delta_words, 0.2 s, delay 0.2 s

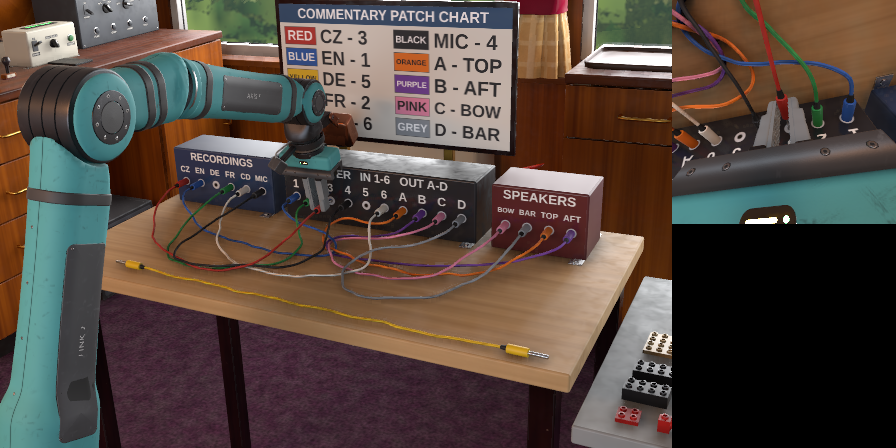R -63 588 1618, 11 97 20, -88 1 48, 12. Camera 648, -2 36 93, 100 5 0

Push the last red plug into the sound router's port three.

R right 9 away 17 tipaway 0 close 12
